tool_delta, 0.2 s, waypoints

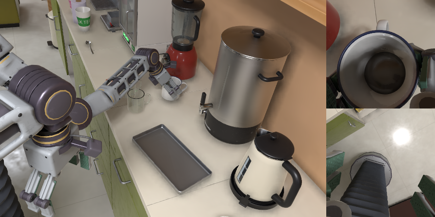R -160 531 376, 0 100 0, -37 0 -93, 112. L 99 825 1136, 49 82 28, 50 0 -87, 84. Camera 873, 5 64 77, 100 -8 0

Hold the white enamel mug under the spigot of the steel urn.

R500499500 L504500494500501500490
